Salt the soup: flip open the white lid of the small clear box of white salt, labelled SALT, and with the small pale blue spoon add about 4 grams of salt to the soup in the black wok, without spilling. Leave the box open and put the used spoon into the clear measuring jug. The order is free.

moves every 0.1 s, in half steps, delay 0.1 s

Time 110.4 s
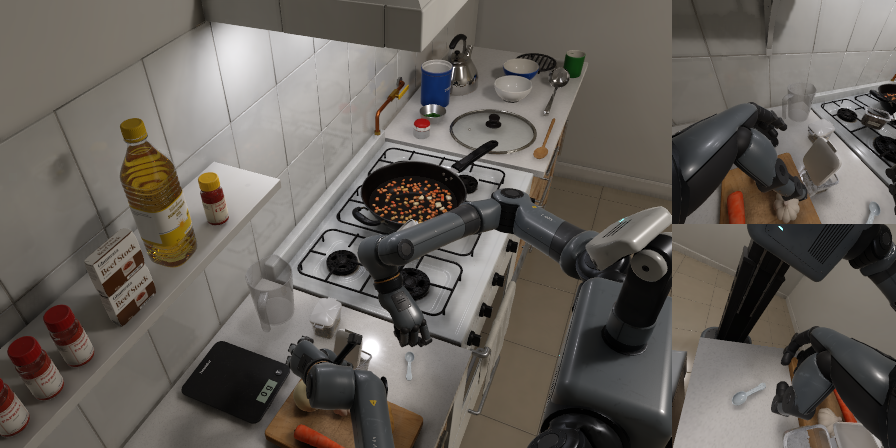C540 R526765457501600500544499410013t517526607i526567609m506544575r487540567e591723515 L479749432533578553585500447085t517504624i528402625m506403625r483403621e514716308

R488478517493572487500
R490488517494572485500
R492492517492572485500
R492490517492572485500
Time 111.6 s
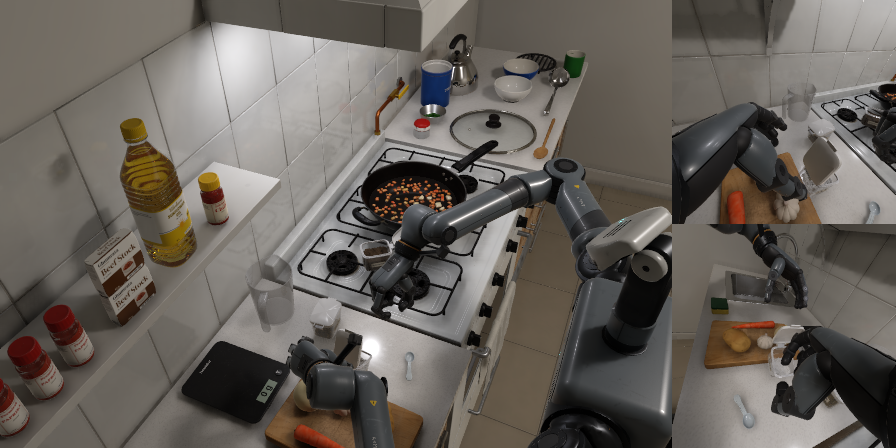C540 R518758467508593464407494463013t517526607i526567609m506544575r487540567e621710523 L479749432533578553585500447085t517504624i528402625m506403625r483403621e514716308

R464518516474562497500
R462518514472562499500
R464518512472560501500
R466520512474558501500
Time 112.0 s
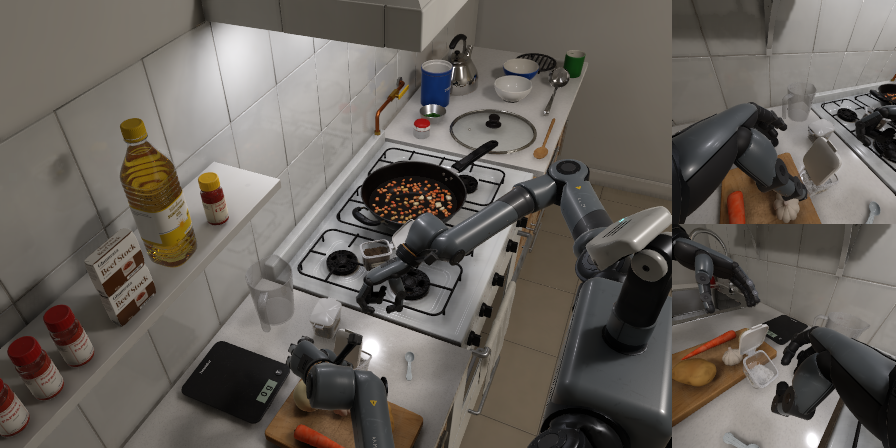C540 R508761470487583446401495516013t517526607i526567609m506544575r487540567e624714523 L479749432533578553585500447085t517504624i528402625m506403625r483403621e514716308

R471516511478550500500
R479512510482538500500
R487506505490522501500
hold
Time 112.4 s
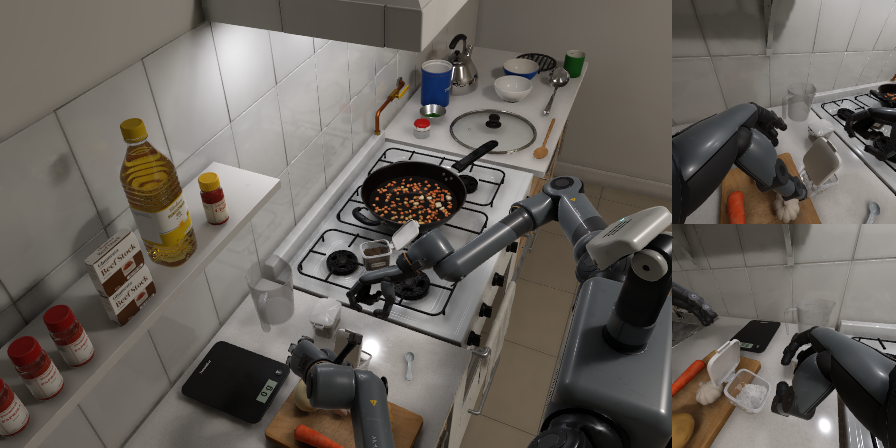C540 R502764472470575441411499545013t517526607i526567609m506544575r487540567e624724522 L479749432533579553585500447085t517504624i528402625m506403625r483403621e514716308

R500500500500502500500
hold
R500500500
Rt500497504i500504506m500500504r500500501
Rt499488512i501516514m500504520r500499513
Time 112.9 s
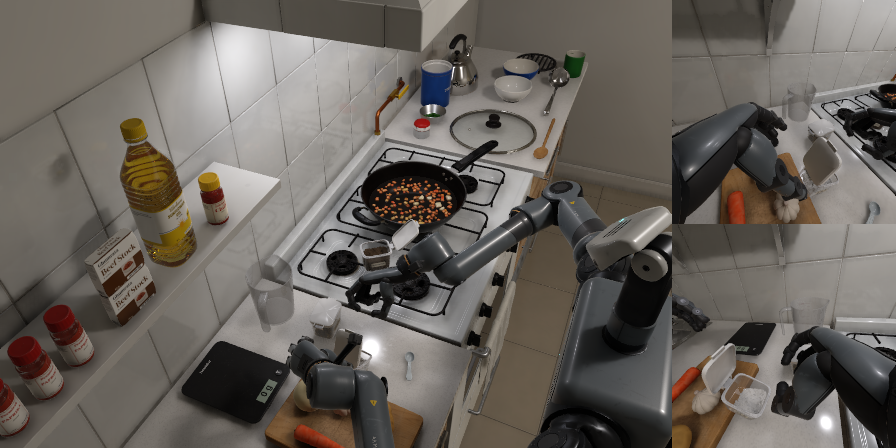C540 R502764472467574441413500549013t517525608i526567609m506544575r487540567e624726522 L479749432533579553585500447085t517504624i528402625m506403625r483403621e514716308

Rt500477516i502530515m500525542r500508537
Rt500469510i503529508m500555543r497544552
Rt501474502i502521500m500552527r495561540
Rm500538507r496551516
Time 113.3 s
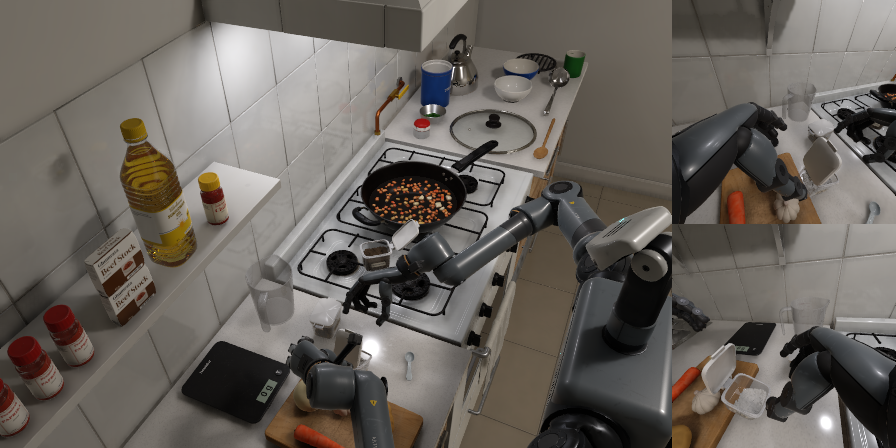C540 R502764472467574441413500549062t517503624i528597625m506567617r487550606e624726522 L479749432533579553585500447085t517504624i528402625m506403625r483403621e514716308

Rt500493499m500518500
Rr499513497
hold
hold
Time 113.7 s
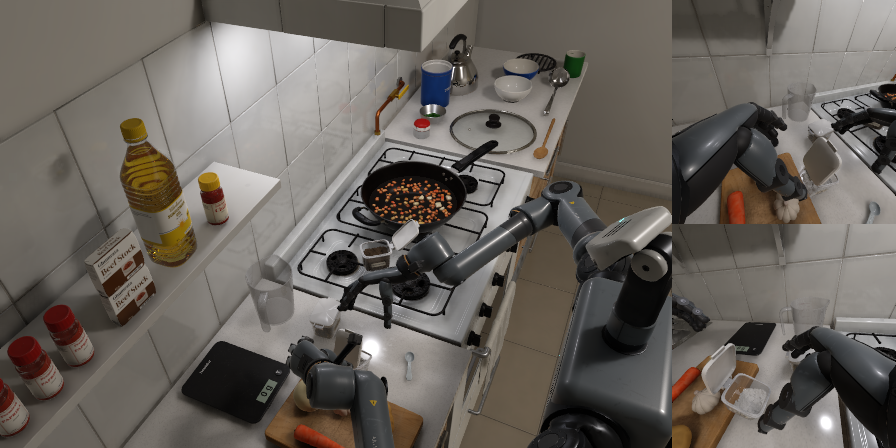C540 R502764472467574441413500549096t517487622i529606624m506606625r483602622e624726522 L479749432533579553585500447085t517504624i528402625m506403625r483403621e514716308

hold
hold
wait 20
R499512492494500503500t500507502i500499501m500498500r500498500
R498526484485500508500t500508502i500496501m500495500r501495500
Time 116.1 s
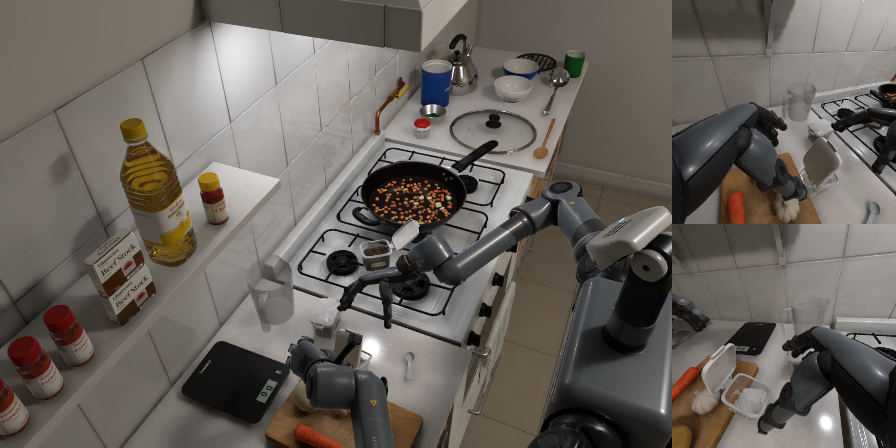C540 R501765471467573440413500549096t517488622i529605624m506607625r482606621e624727522 L479749432533579553585500447085t517504624i528402625m506403625r483403621e514716308

R499540476479500512500i500496501r500495500
R497550472474502513500t500506500i499493501m500493500r501493500
R496552467472502515500t500505500i499494500m500490500
R494548467476500514500t500504500i500495500m500495500r500495500
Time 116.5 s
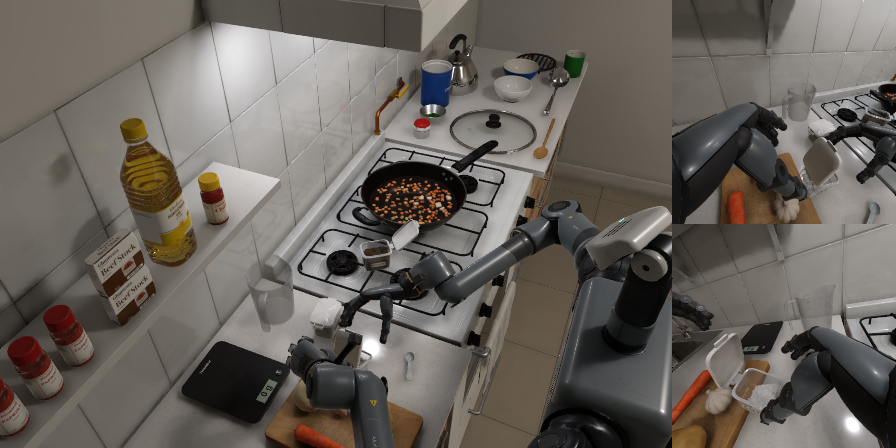C540 R500774464460557428413500549083t517498624i528597625m506598625r483598621e626743517 L479749432533579553585500447085t517504624i528402625m506403625r483403621e514716308

R488540464485500508500t500503500i500496500m500495500r500495500
R484532464491502505500t500504500i500499500m500499500
R482528464t500510501i500495501m500497500
R482524464t500502500i500499500m500499500r500499500
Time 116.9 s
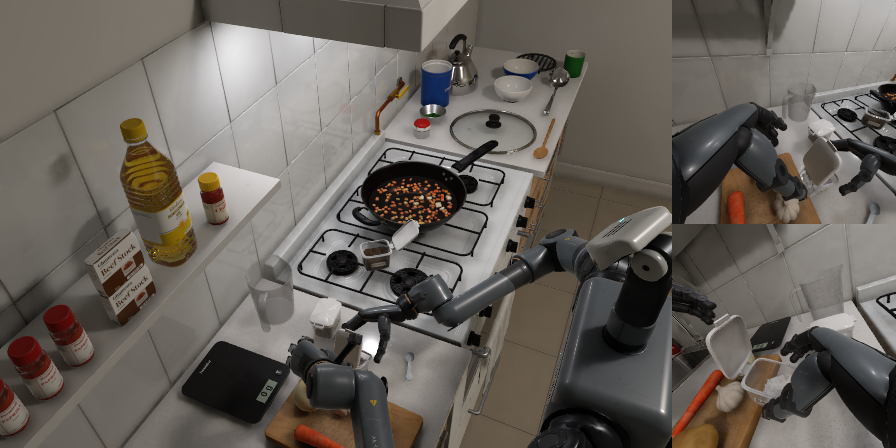C540 R497781456457549424413500550074t517503624i528594625m506594625r483594621e625757509 L479749432533579553585500447085t517504624i528402625m506403625r483403621e514716308

R483520470t500497500i500499500
R488516479t500499499m500497500r500497500
R493508487t500506500i499494500m500492500r501491500
Rt500511500i499489500m500488500r501488500
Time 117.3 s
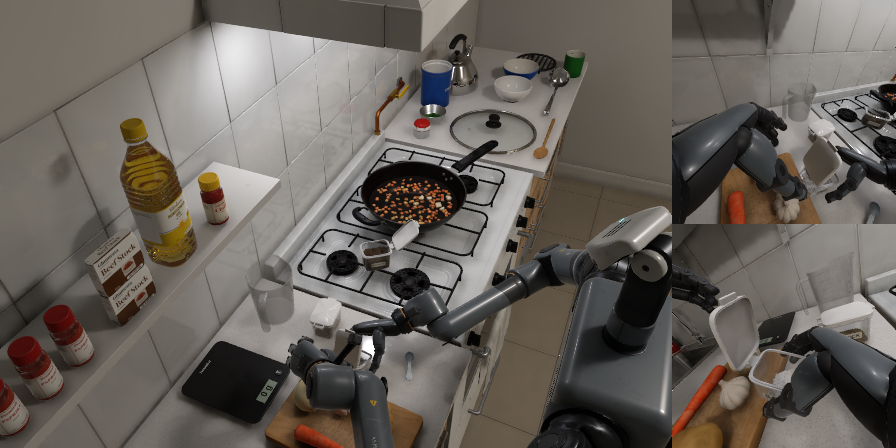C540 R494784451457549424413500550069t517505624i528591625m506590625r484590621e621762505 L479749432533579553585500447085t517504624i528402625m506403625r483403621e514716308

Rt500511500i499490500m500488500r501488500
Rt500510500i499490500m500489500r501490500
Rt500501500i500500499m500500499r500497500
Rt500510499i500496499m500497499r500499500
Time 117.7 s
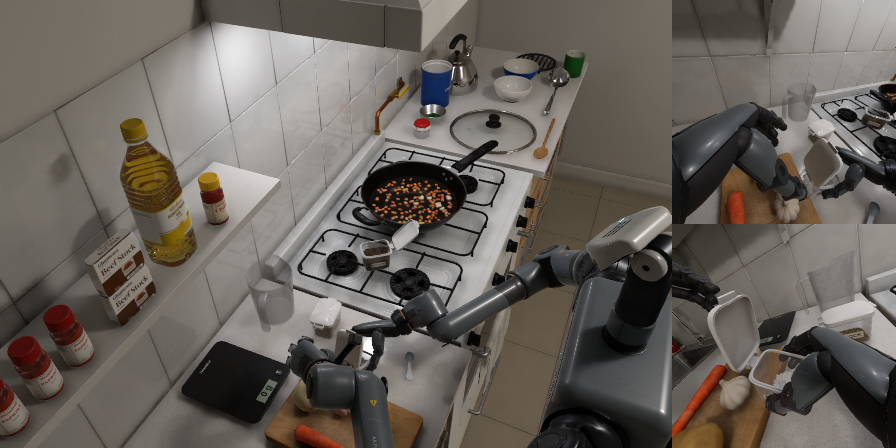C540 R494784451457549425413500550054t517510624i527582625m506581625r485579621e621762505 L479749432533579553585500447085t517504624i528402625m506403625r483403621e514716308

Rt501519498i499492499m500495499r500498500
Rt501521497i499490499
Rt501521497i499489499m500492499
Ri499489499 L502498500500502502500t500497500i500501500m500502500r500503500
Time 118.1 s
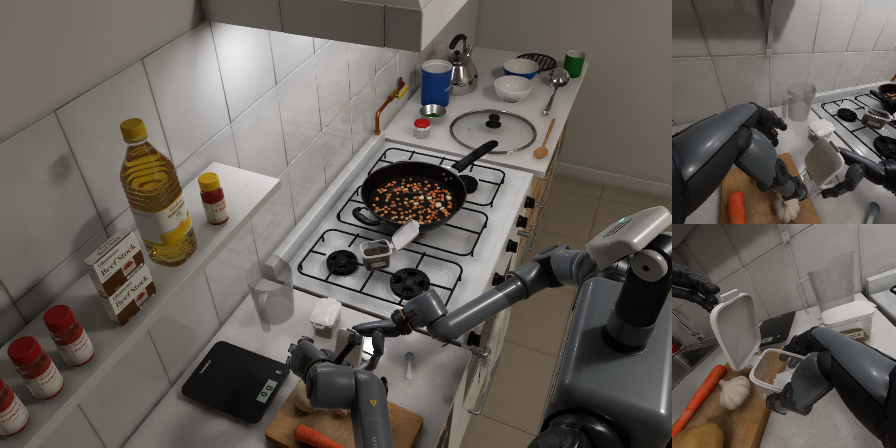C540 R494784451457549425413500550053t517512624i527582624m506582625r484580621e621762505 L479749432533579553585500447085t517504624i528402625m506403625r483403621e514716308

Rt501521497i499488499 L506496503499510508500t500492500i499507500m500508500r501509500
L511492507498518514500t500488500i499510500m500512500r501512500
L519488512500526518500i499510500m500505500r500505500
L523482515499534524500t500496500i500503500m500505500r500504500
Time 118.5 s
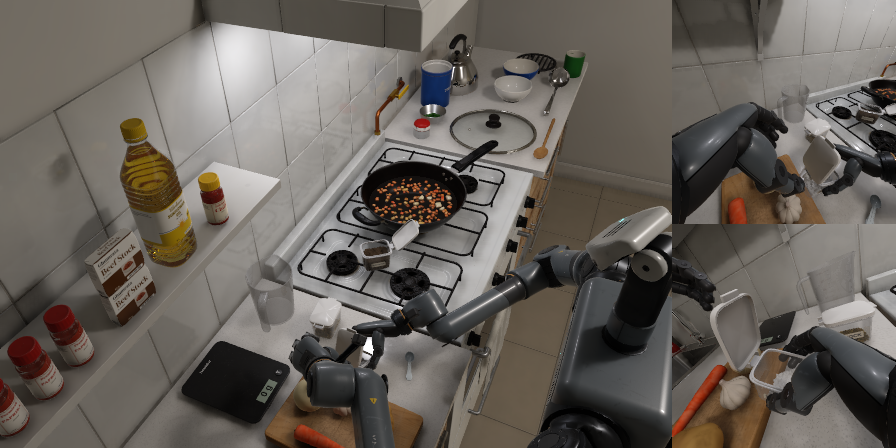C540 R494784451457549425413500550053t517512624i527581624m506581625r484580621e621762505 L481748433532581549579506439067t517495624i527411625m506412625r484412621e514715308

L524482517499538528500t500498500i500503500e491488511
R502498502 L526482517499538526500t500498500i500499500m500501500
R503496506 L527482515499538526500t500491500i500503500m500502500
R505492511 L525482515501538526500t500499500i500501500m500501500
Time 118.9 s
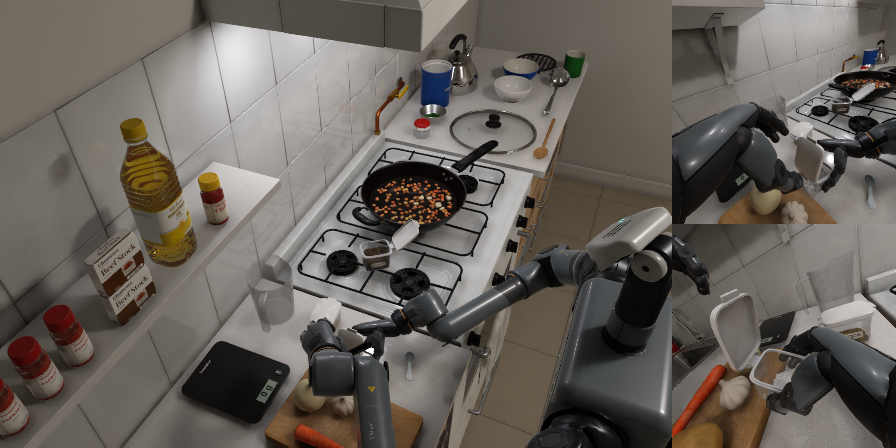C540 R494784452457549425413500550053t517512624i527581624m506581625r484580621e622761505 L487744437527588539553520418059t517490624i527414625m506414625r484414621e512713311

R510490517504500498500 L524484517501538526500t500495500i500503500m500503500
R515488526511500495500e507460529 L524488519499536528500t500504500i500500499m500499500
R522492537519502488500 L525494525499536528500m500499500
R527498547526504483500 L527500531499538526500i500499500
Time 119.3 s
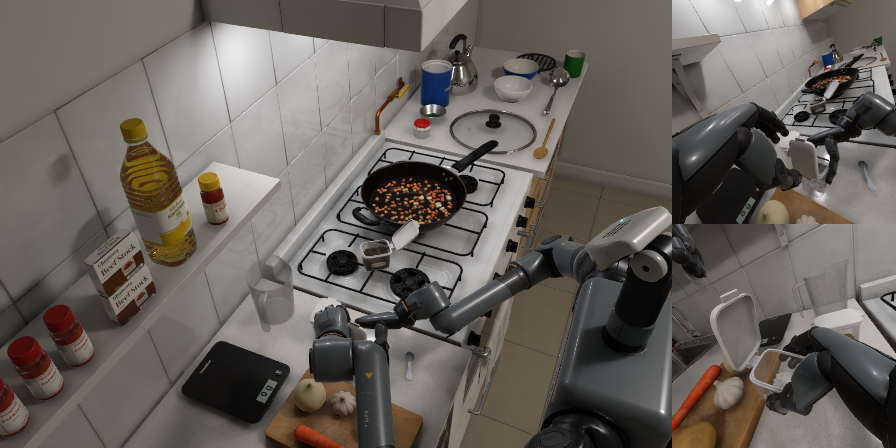C540 R497783456458555428413500550053t517512624i527581624m506581625r484580621e623757509 L491741440519592534527528408057t517489624i527416625m506416625r484414621e510714314

R531500550530504481500 L526508535499538526500
R529500549530504481500 L524516539501538528500
R527502545528504483500 L523520543501536528500
R524506539526504485500 L525520543499536526500
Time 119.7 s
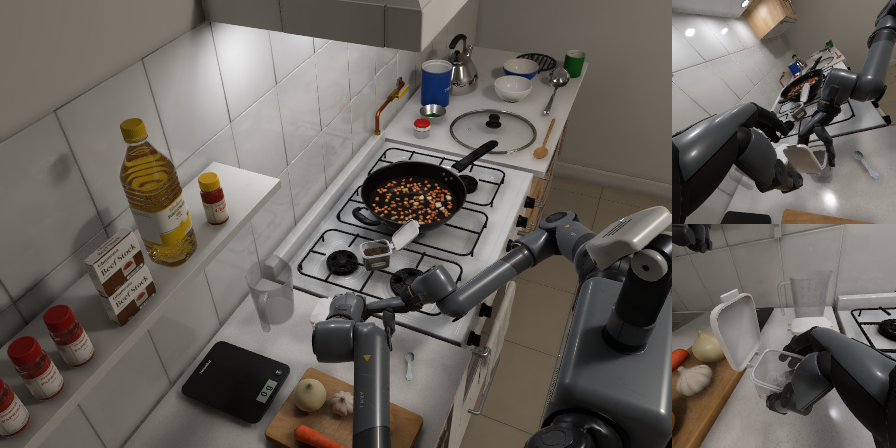C540 R504784469466576445416500553053t517512624i527581624m506581625r484580621e626742517 L497744449507595529490530405060t517491624i527415625m506415625r484414621e504719326

R519510530519502488500 L525520543499538526500
R512512521513500491500 L523522543501536526500e484506555
R507512511 L520518536502530522500
R502508504 L515512526500522516500
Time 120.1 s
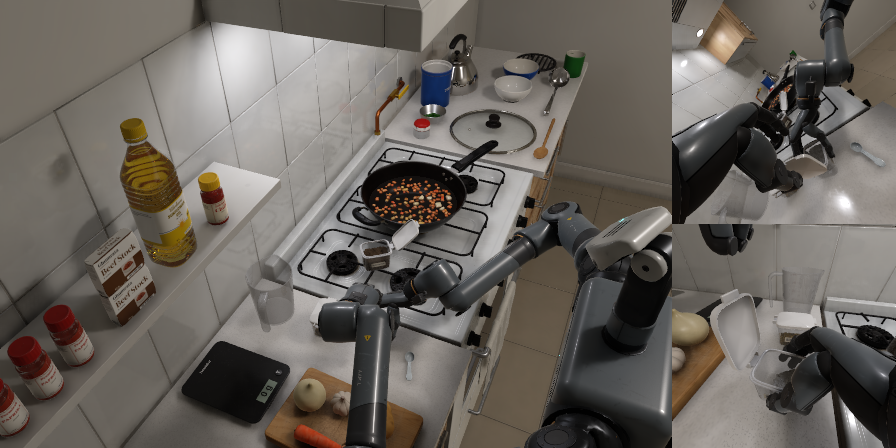C540 R507787474470584454416500554053t517512624i527581624m506581625r484580621e626739518 L501749458498596528463525411060t517491624i527415625m506415625r484414621e502721335

R500504500 L509506513499512508500
hold
hold
hold
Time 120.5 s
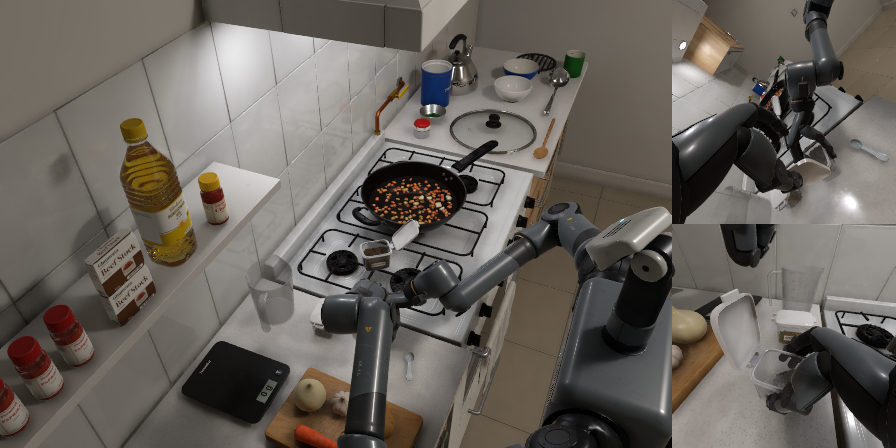C540 R507787474470584454416500554053t517512624i527581624m506581625r484580621e626739518 L503750460495596528455523414060t517491624i527415625m506415625r484414621e500721339

hold
L498514500
L496530500
L494544499
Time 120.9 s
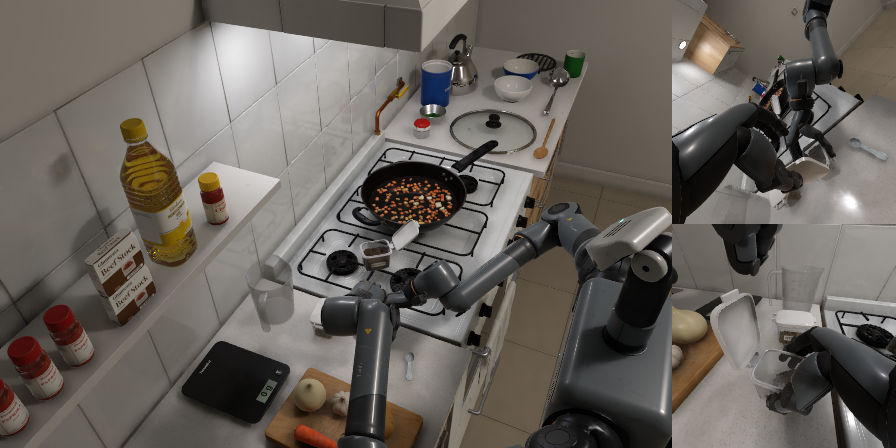C540 R507787474470584454416500554053t517512624i527581624m506581625r484580621e626739518 L502753460495596528455523414060t517491624i527415625m506415625r484414621e501723339

L490552497
L489552495
L487544491
L486528480
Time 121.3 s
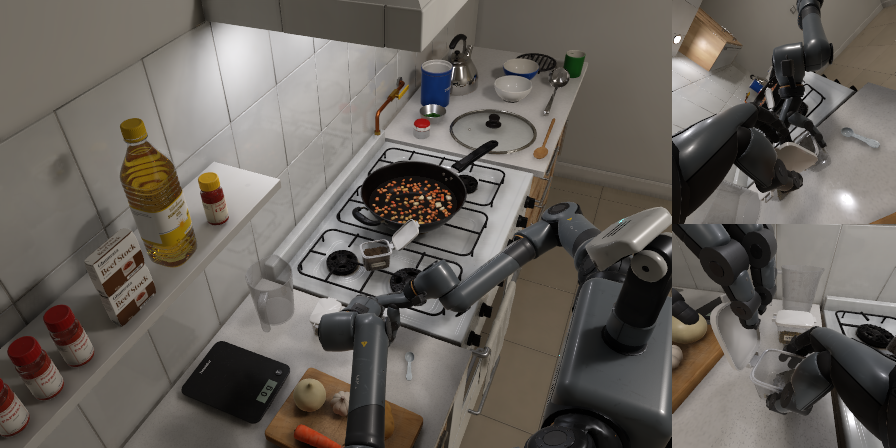C540 R507787474470584454416500554053t517512624i527581624m506581625r484580621e626739518 L500764459495596528455523414060t517491624i527415625m506415625r484414621e502727338

L483514472
L479508470
L479508468
L481508470
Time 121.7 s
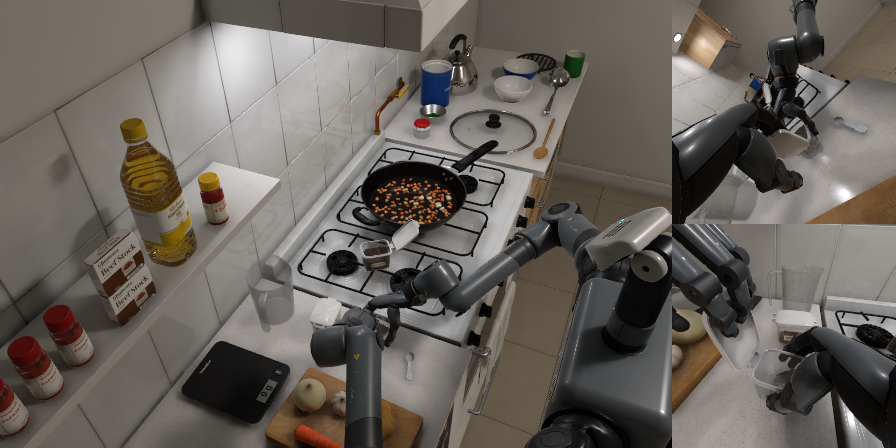C540 R507787474470584454416500554053t517512624i527581624m506581625r484580621e626739518 L496766453495596528455523414060t517491624i527415625m506415625r484414621e503728334

L483508474e506494479
L486512478500500500500e506496481
L486512480e506500483
L490510485e503500490
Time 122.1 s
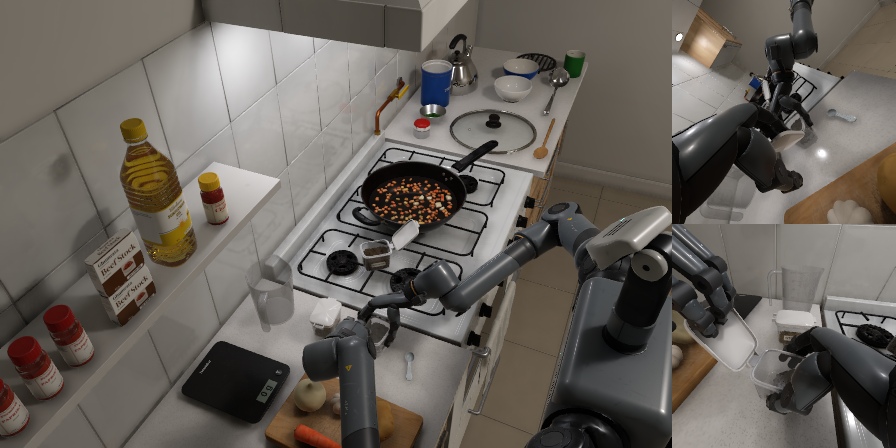C540 R507787474470584454416500554053t517512624i527581624m506581625r484580621e626739518 L493769448494596528455523414060t517491624i527415625m506415625r484414621e504728329

L493506489
L500500498
L505490507
L509478513
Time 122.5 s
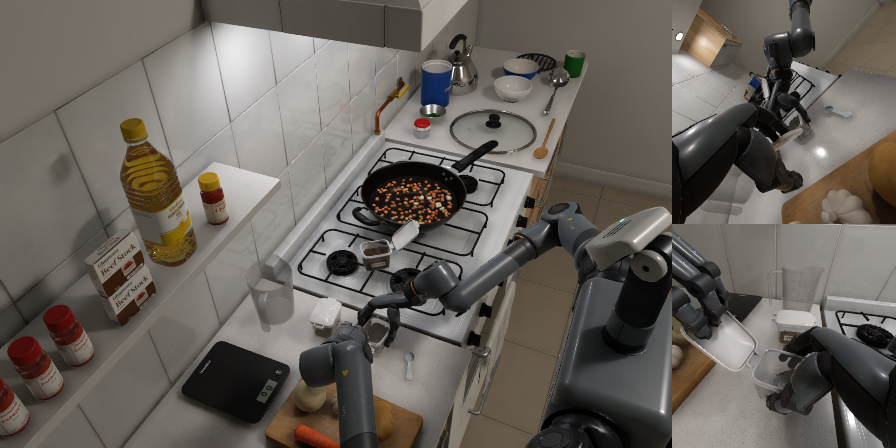C540 R507787474470584454416500554053t517512624i527581624m506581625r484580621e626739518 L492769446494596528455523414060t517491624i527415625m506415625r484414621e505728328

L509468513
L503456506
L500448498
L498452496
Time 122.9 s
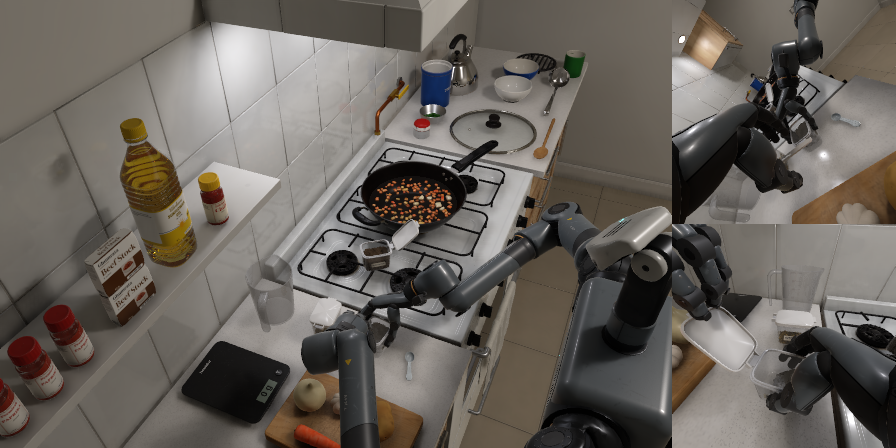C540 R507787474470584454416500554053t517512624i527581624m506581625r484580621e626739518 L493761448494596528455523414060t517491624i527415625m506415625r484414621e504725329

L498464496
L498480500
hold
L500500500
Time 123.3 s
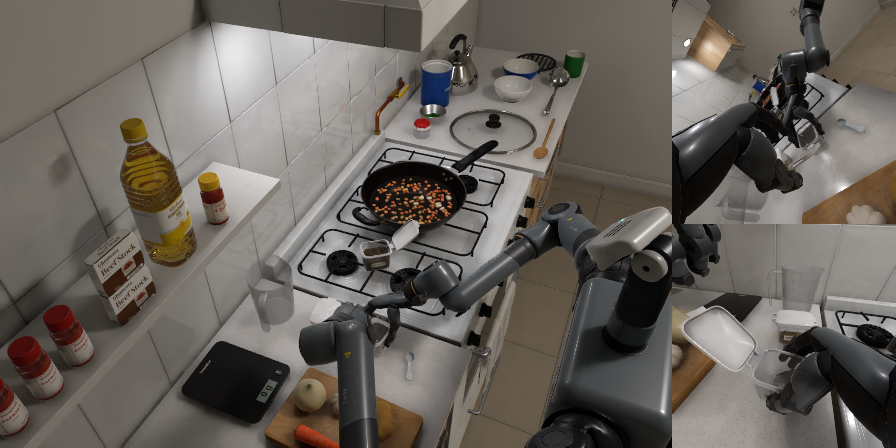C540 R507787474470584454416500554053t517512624i527581624m506581625r484580621e626739518 L492755448495596528455523414060t517491624i527415625m506415625r484414621e503722329

hold
Rt501516498i499491499m500494499r500498500 L498498498
Rt500506500i500497500m500498500r500499500 L493486487
Rt500499500i500501500m500501500r500501500 L488474477
Rt500499500 L483466468500494496500
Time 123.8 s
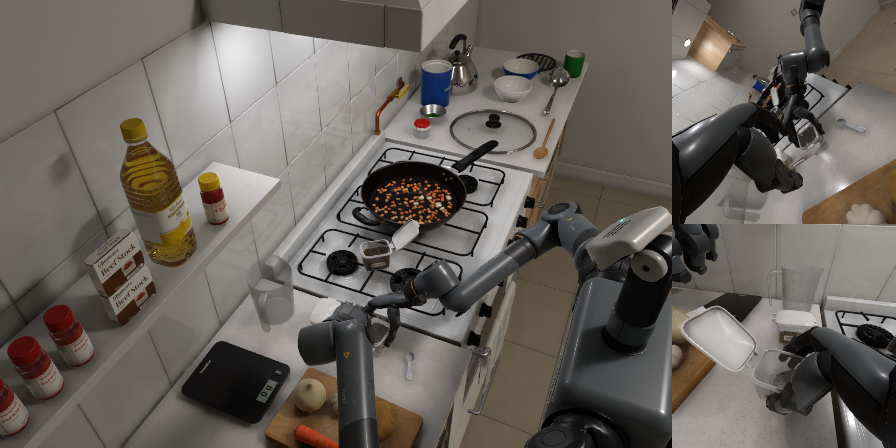C540 R507787474470584454416500554053t517511624i527581624m506581625r484580621e626739518 L492753447494596528455523414060t517491624i527415625m506415625r484414621e504722328

Rt500499500i500502500m500502500r500502500 L480466464499486490500
Rt500498500i500503500m500503500r500503500 L477476467500476484500e514478465
Rt500495500i501506500m500506500r499508500 L479486474500470478500
Rt500490500i501510500m500510500r499512500 L480492478501466474500
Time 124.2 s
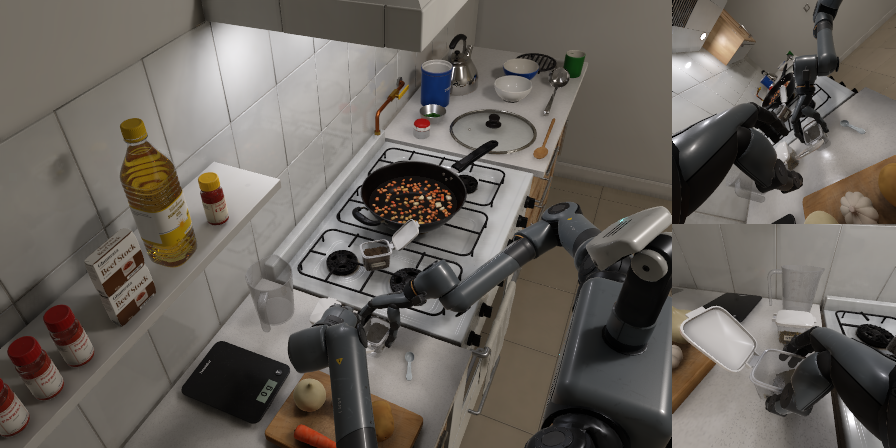C540 R507787474471584454416500554059t517509624i527585625m506585625r484583621e626739518 L487746439499596528469527409060t517491624i527415625m506415625r484414621e507717320

R502498500t500486500i501513500m500514500r499514500 L480494480499464472500
R505484507m500510500r499511500 L478494479499464472500
R510468517 L480494478501464474500
R517450526 L480494478501464474500
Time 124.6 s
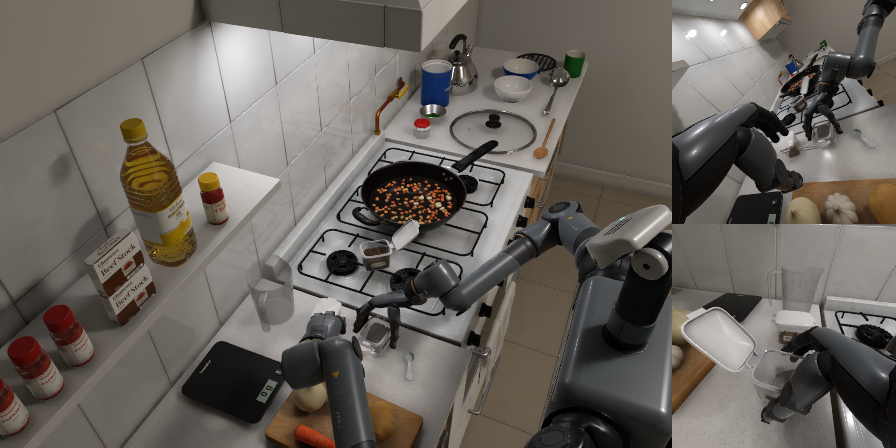C540 R508786475471584454416500554086t516495624i528597625m506598625r483597622e627738518 L483745435510595529497530405060t517491624i527415625m506415625r484414621e509715316

R523436529500498500500 L482494478499464474500
R530426523500488500500e534406516 L482494478499464474500
R532422516500478500500 L480494478501464474500
R529432507500478500500 L481494476501464474500e519472478
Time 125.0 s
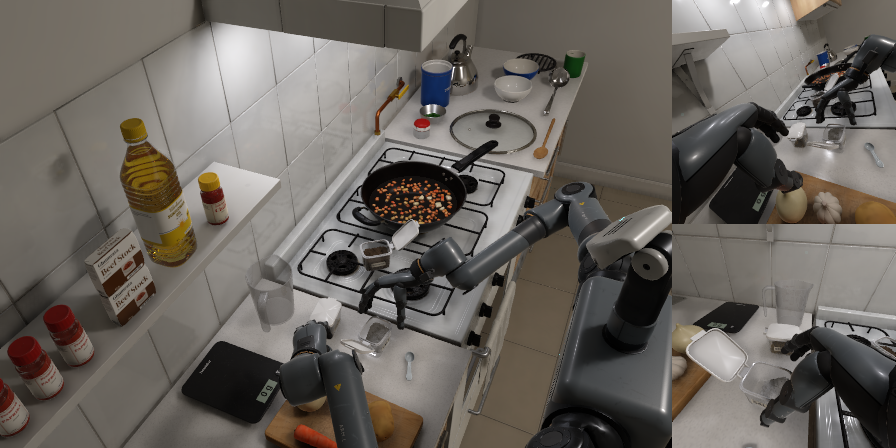C540 R514771481473584453413500549088t516494624i528599625m506599625r483599621e635717522 L479744429522591534533526409060t517491624i527415625m506415625r484414621e513712309

R522448502500482500500 L481494476499464476500
R514472502500488500500 L484494482500470480500
L489496489500478484500
L493500493499488490500
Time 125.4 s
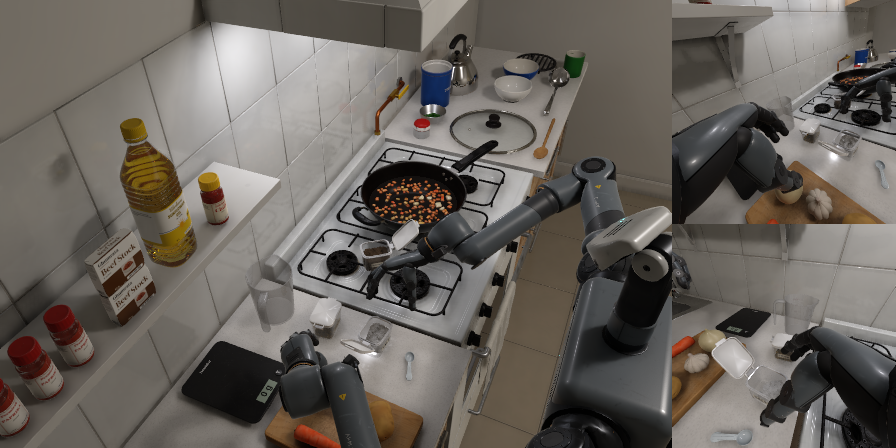C540 R518762482478584450408500540088t516494624i528599625m506599625r483599621e638708521 L476742425527587540555520419060t517491624i527415625m506415625r484414621e516707306

hold
R500500500 L500500500
hold
hold
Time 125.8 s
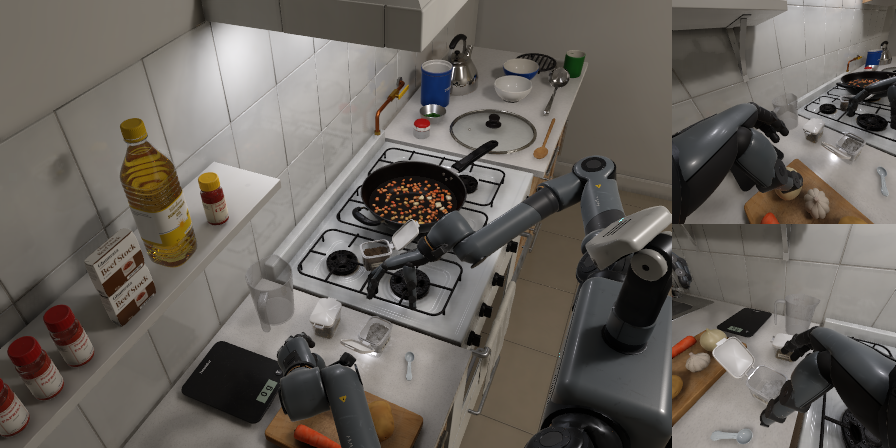C540 R518762482479584450408500539088t516494624i528599625m506599625r483599621e638708521 L475742425529586541560517422060t517491624i527415625m506415625r484414621e516707305

hold
Rm500499500
Rt500499499i500502500m500486498r501493500
Rt500496499i500505500m500460484r503468494
Rt500494498i500506499m500450462r504448472
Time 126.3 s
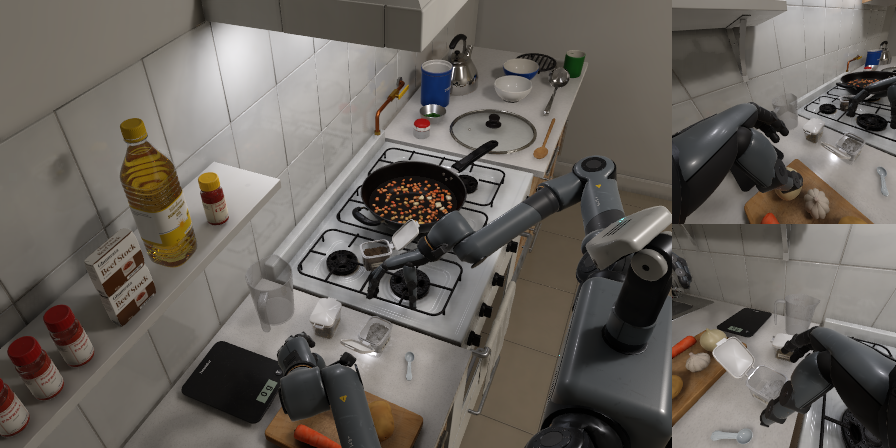C540 R518762482479584450408500539084t516494624i528600625m506589624r483594621e638708521 L475742425529586541560517422060t517491624i527415625m506415625r484414621e516707305

Rt500494498m500464456r503452450
Rm500485468r501474457
hold
Rt501499500m500499495r500498493
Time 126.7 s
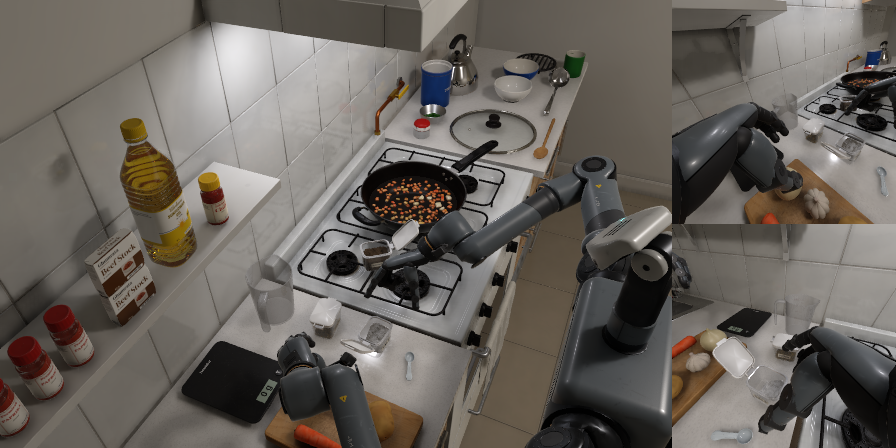C540 R518762482479584450408500539071t516487621i529605624m506544577r487540572e638708521 L475742425529586541560517422060t517491624i527415625m506415625r484414621e516707305

Rr500501495
Rr500501496
hold
hold
R500498486506486501500t500511502i499492501
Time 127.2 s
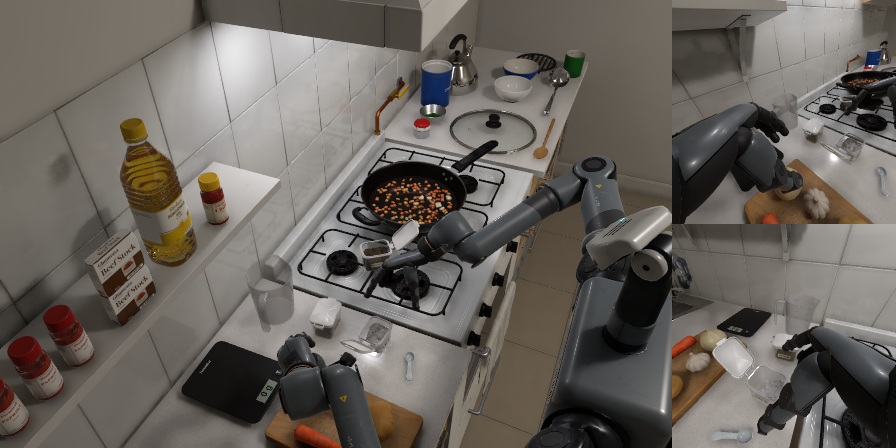C540 R518762482479584450408500539071t517487622i529605624m506544575r487540567e638708521 L475742425529586541560517422060t517491624i527415625m506415625r484414621e516707305

R499494472512470501500t500516502i499486502
R501492456516456502500t500517497i499485498
R500490446520446500500t500512492i499488493
R500488442522440502500t500512486i499489487
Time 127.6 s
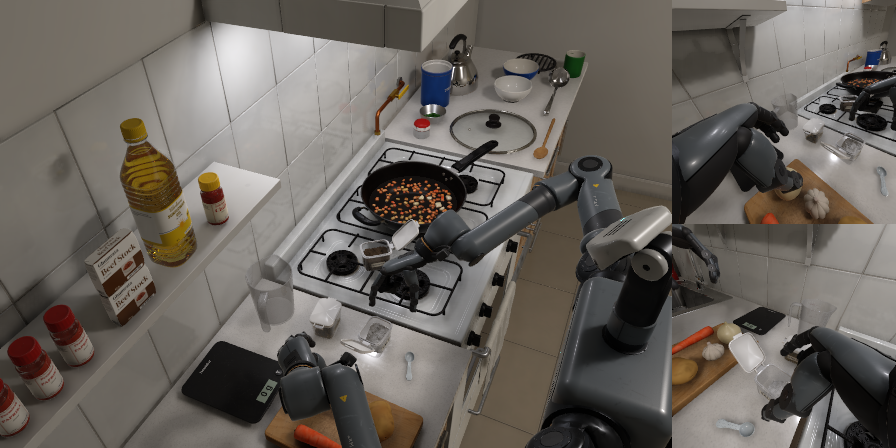C540 R519761475490588454401496515046t517504622i527589624m506544575r487540567e632708522 L475742425529586541560517422060t517491624i527415625m506415625r484414621e516707305

R503488440522438502500t500511488i499489487
R502490444522440504500t500511492i499489491
R502490448522438504500t500510496i499489496
R503494456517436506500t500506499i500494499
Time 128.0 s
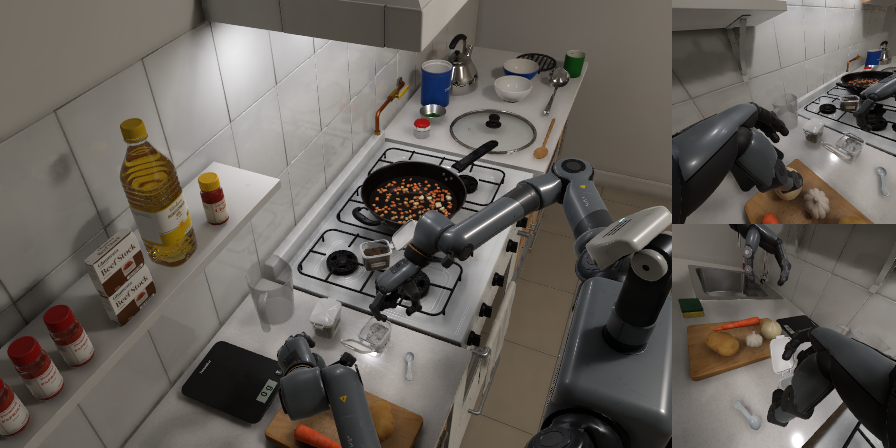C540 R520759463506595468405495468024t517518608i526574609m506544575r487540567e620712523 L475742425529586541560517422060t517491624i527415625m506415625r484414621e516707305

R502498464513434509500i500495500
R503502474511432511500t500501500i500497500
R504504482509430513500t500501500
R504506486507430513500t500502500
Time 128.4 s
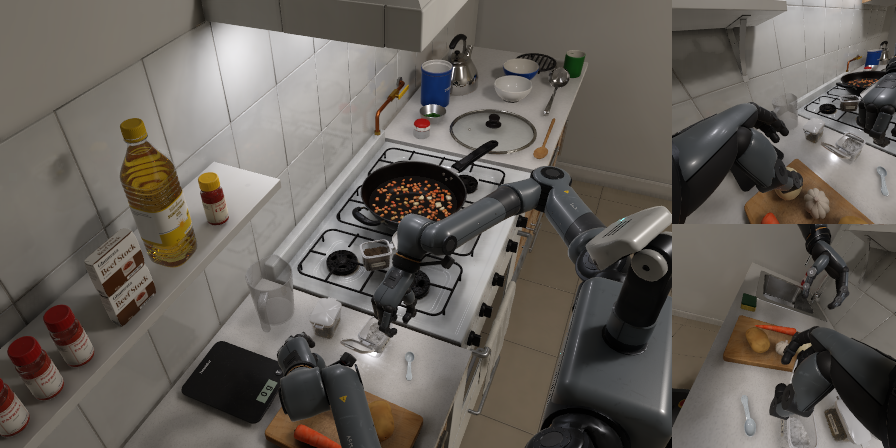C540 R520759456511598483433495426016t518523608i526568609m506544575r487540567e609717522 L475742425529586541560517422060t517491624i527415625m506415625r484414621e516707305

R504506486507428513500t500500499i500498499
R506506487507428513500t500504498i500495498m500500498r500500498e445512484
R506506487507428513500t500500499i500499500m500500499r500501500
R506508487507430513500t500504499i500497499m500500499r500500499
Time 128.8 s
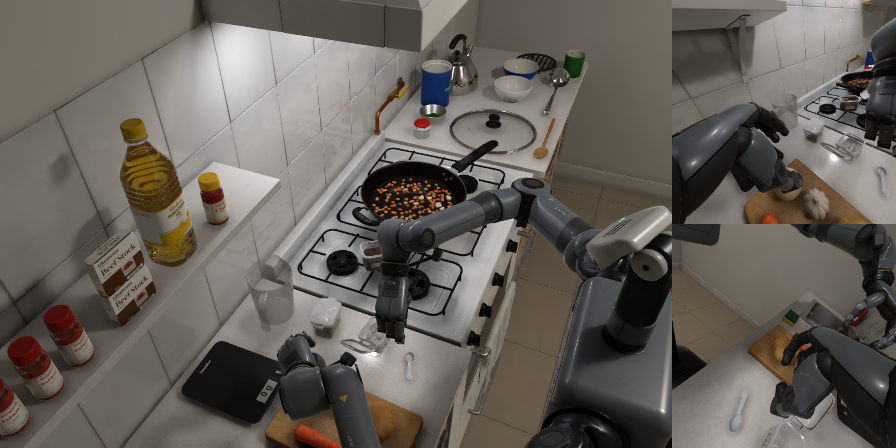C540 R521760454508599493482494402012t518525607i526564608m506544574r487540566e597721518 L475742425529586541560517422060t517491624i527415625m506415625r484414621e516707305

R506512487507432513500t499500501i500503501m500500501r500500501
R507520489505434511500
R507530491503436508500t500499501
R509544491502442504500
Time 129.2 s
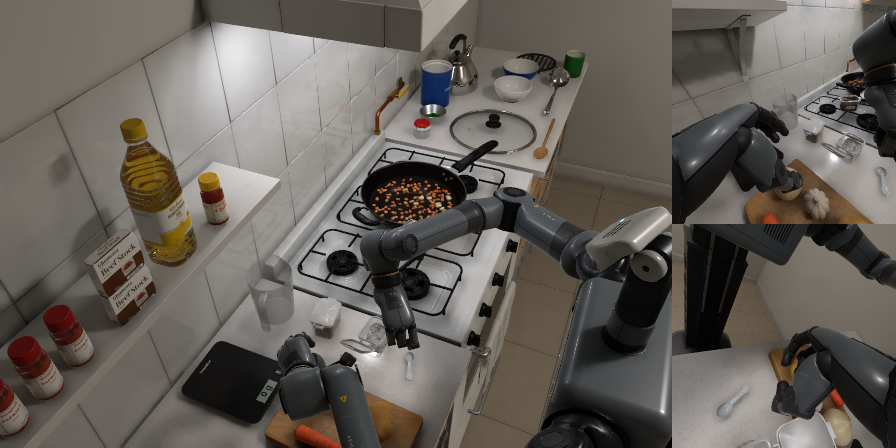C540 R522763451502600498528498404012t517526607i526566608m506544574r487540566e589723515 L475742425529586541560517422060t517491624i527415625m506415625r484414621e516707305

R509554493502446502500e466516476
R509562495502448500500
R511562495502450500500
R511564493500450500500
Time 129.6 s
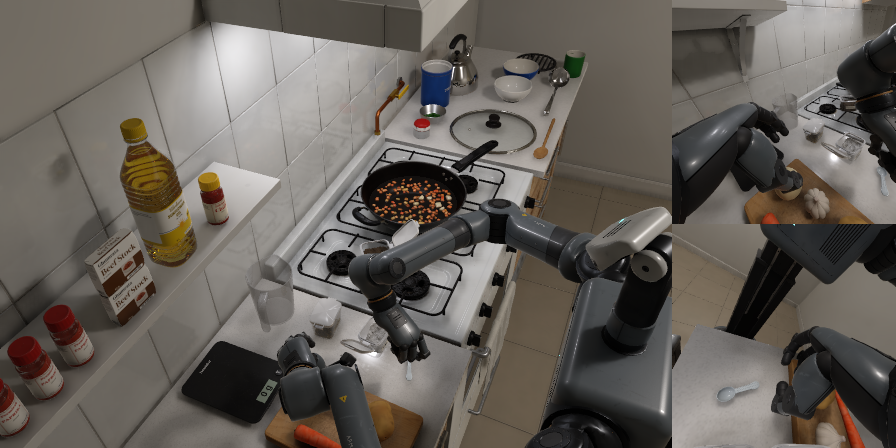C540 R524774450500600500565499424013t517526608i526567609m506544575r487540566e581728509 L475742425529586541560517422060t517491624i527415625m506415625r484414621e516707305

R511562493500450502500
R509550495500458502500e478502481
R506536497502470500500e479484488
R502518498502484500500e487486493
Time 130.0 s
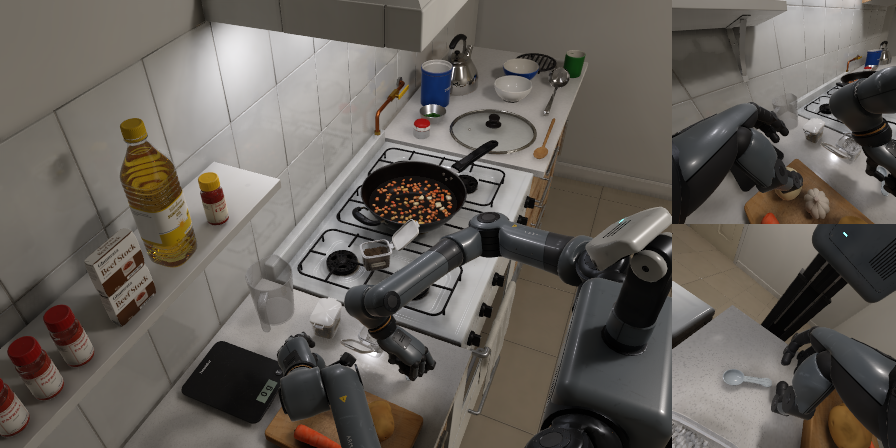C540 R526787449500600499588499452013t517526608i526567609m506544575r487540566e576732504 L475742425529586541560517422060t517491624i527415625m506415625r484414621e516707305

R502506500
R502500500
hold
R500500500
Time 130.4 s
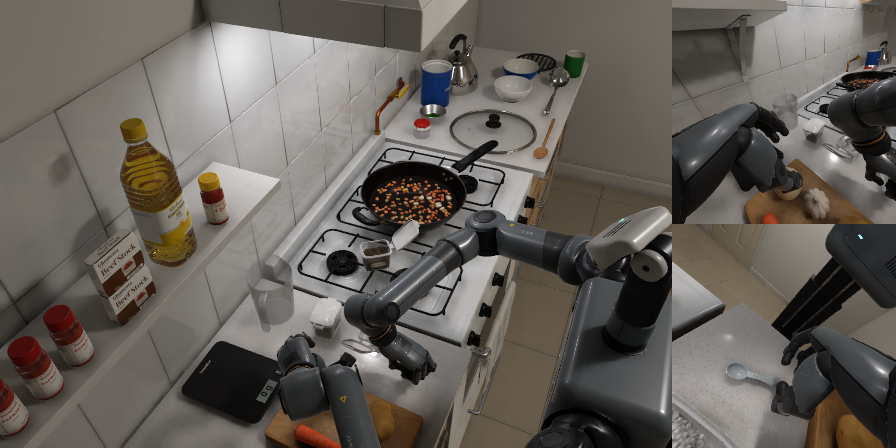C540 R527790449500600500591500459013t517526608i526567609m506544575r487540566e575730503 L475742425529586541560517422060t517491624i527415625m506415625r484414621e516707305

R500510502
R500520504
R502526504500498500500
R502528504
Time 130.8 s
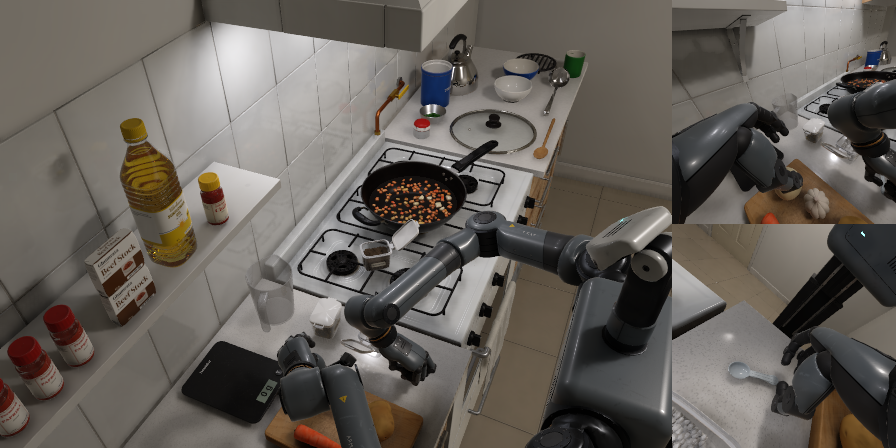C540 R527792449500600500591500459013t517526608i526567609m506544575r487540566e575731503 L475742425529586541560517422060t517491624i527415625m506415625r484414621e516707305

R500524502
R500518500
R500512500
R500508500
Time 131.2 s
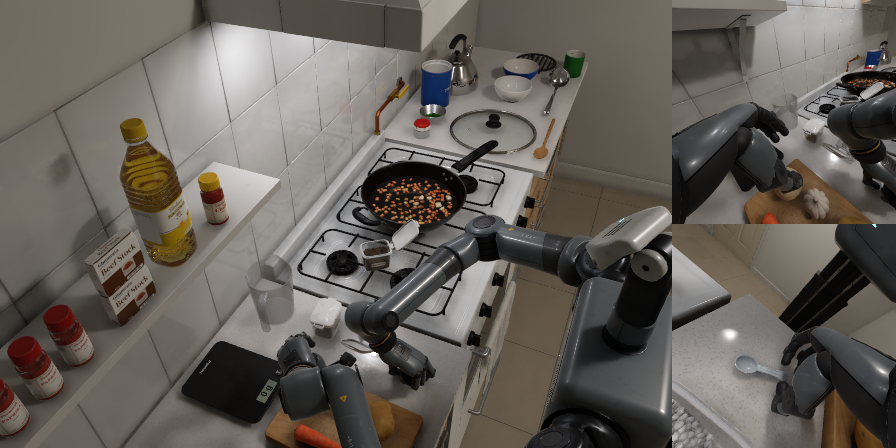C540 R527797449500600500591500459013t517526608i526567609m506544575r487540566e575733502 L475742425529586541560517422060t517491624i527415625m506415625r484414621e516707305

R502506500
Ri500500501
Rt500499501
hold
R500504502i500501501
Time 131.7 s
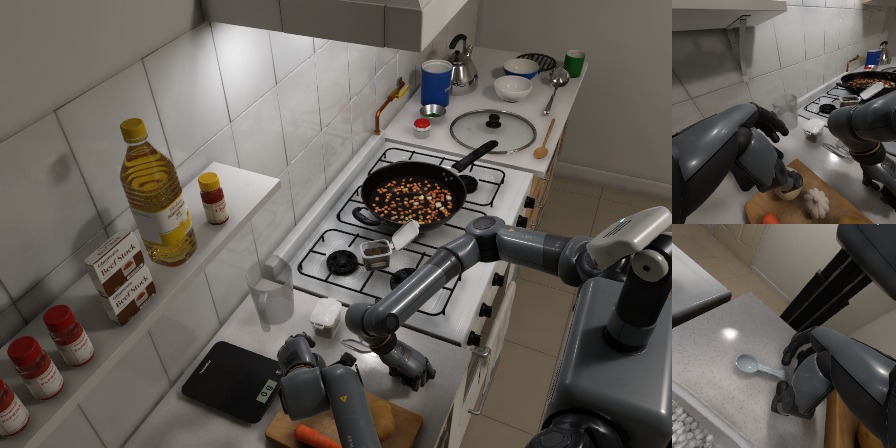C540 R527798449500600500591500459013t517526607i526566608m506544575r487540566e575734502 L475742425529586541560517422060t517491624i527415625m506415625r484414621e516707305

R498502500
R496498500
Rt499499501
R498502500t500502500i500498500
Rt500505500i500495500
hold
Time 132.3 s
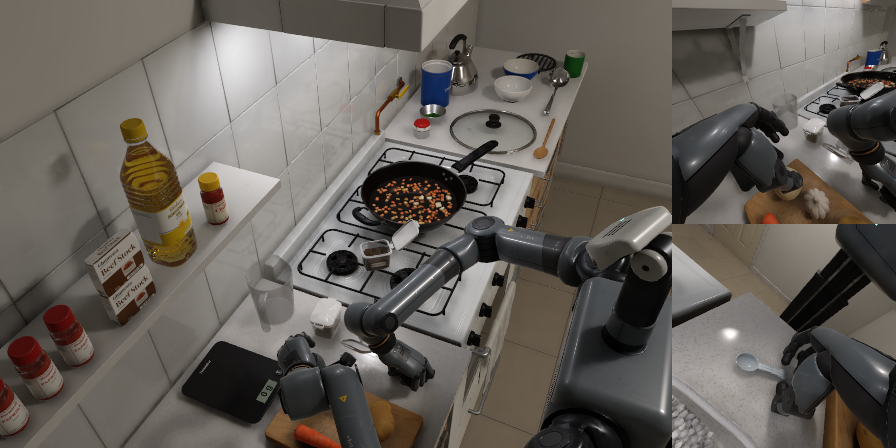C540 R526798449500600500591500459013t517526608i526567609m506544575r487540566e575734502 L475742425529586541560517422060t517491624i527415625m506415625r484414621e516707305

Ri500495500
Ri500495500
Rt500501500i500495500
Rt500502500i500495500
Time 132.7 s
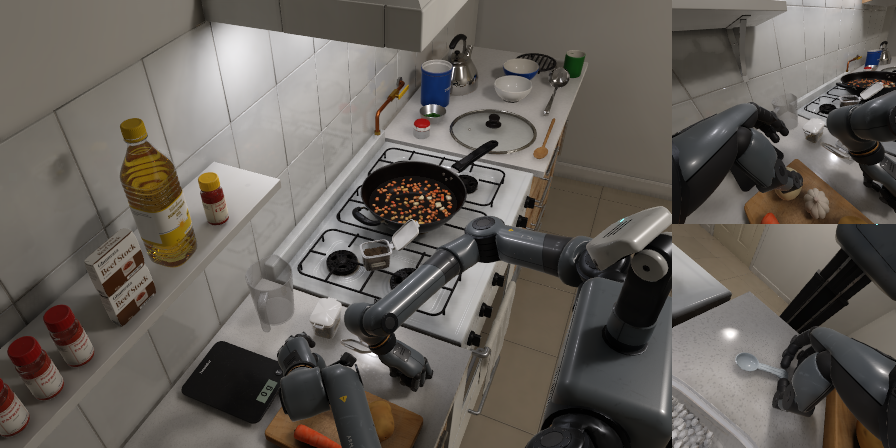C540 R526798449500600500591500459005t518530608i525561609m506544575r487540566e575734502 L475742425529586541560517422060t517491624i527415625m506415625r484414621e516707305

Rt500502500i500495500
Rt500500499i500499499
Rt500502499i500498498m500500498r500500498
Rm500500497r500500497
